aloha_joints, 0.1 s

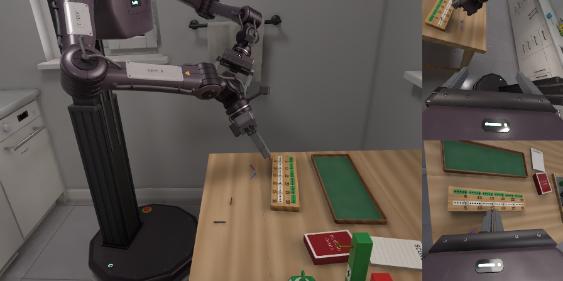R joints 25 44 -52 95 -21 -65 63, 558 -257 72, 55 -27 -79, 7 -93 37, 3. L joints 51 47 -69 98 -62 20 -123, 402 41 173, -24 -75 -62, -91 -5 40, 110. Torso joints 833. Camera 619 -1030 489, -23 87 -44, 97 23 -6
[0.887, 0.828, -1.200, 1.713, -1.082, 0.355, -2.155, 1.00, 0.439, 0.771, -0.909, 1.664, -0.372, -1.142, 1.107, 0.03, 0.833]

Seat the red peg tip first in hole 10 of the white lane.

[0.887, 0.828, -1.200, 1.713, -1.082, 0.355, -2.156, 1.00, 0.390, 0.702, -0.838, 1.601, -0.275, -1.072, 1.222, 0.00, 0.833]
